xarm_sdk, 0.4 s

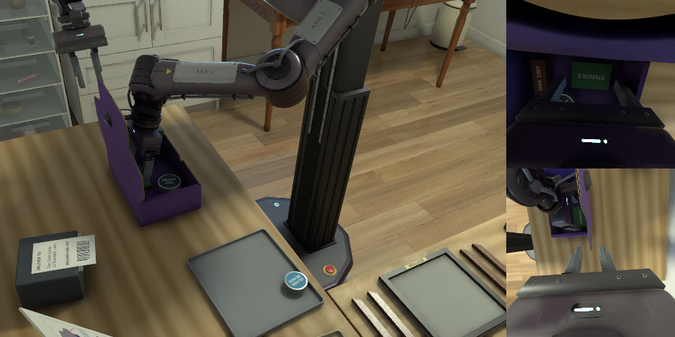R 597 -58 1030, -4 37 -93, 100 1 -4, 31. L 541 69 846, 22 0 -97, 2 -100 0, 93. Base. Camera 788 1008 1623, -41 -66 -63, -88 48 7
right.set_servo_cartesian([597.2, -58.4, 1030.3, -177.7, -22.0, 89.7])
right.set_gripper_position(243)
left.set_servo_cartesian([540.7, 68.6, 846.0, 179.9, -12.9, 1.0])
left.set_gripper_position(717)
base.move(0.0, 0.0, 0.0)

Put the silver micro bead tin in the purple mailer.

right.set_servo_cartesian([596.9, -58.8, 1030.5, -177.7, -21.9, 89.7])
left.set_servo_cartesian([519.6, 116.3, 896.2, 180.1, -12.8, 0.9])
left.set_gripper_position(702)
